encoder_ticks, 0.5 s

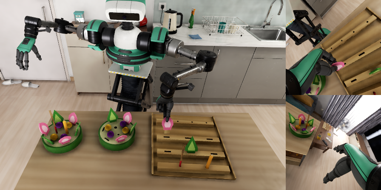R joints 101 107 -71 121 -88 75 -165, 392 -438 1093, 0 0 -100, 100 0 0, 96, tips 15 -12 123, 21 106 124, 4 106 125, -13 107 122, -28 104 102. L joints 93 69 -82 102 95 -99 -132, 468 344 957, 47 12 -87, 85 21 49, 0, tips 15 -40 125, 24 -56 126, 6 -54 126, -10 -40 63, -21 -39 57. Torso joints 244. Base. Camera 1191 392 1630, -78 -19 -60, -26 96 3
3201,3266,1243,3424,1044,2900,174,96,15,-12,123,21,106,124,4,106,125,-13,107,122,-28,104,102,3105,2831,1111,3211,3131,919,546,0,15,-40,125,24,-56,126,6,-54,126,-10,-40,63,-21,-39,57,244,0,0,2048

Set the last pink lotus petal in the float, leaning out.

3200,3266,1241,3425,1043,2897,175,96,15,-12,123,21,106,124,4,106,125,-13,107,122,-28,104,102,3203,2633,1122,3119,3222,880,963,0,15,-48,122,23,-51,123,6,-48,123,-10,-41,58,-21,-39,53,245,0,0,2048
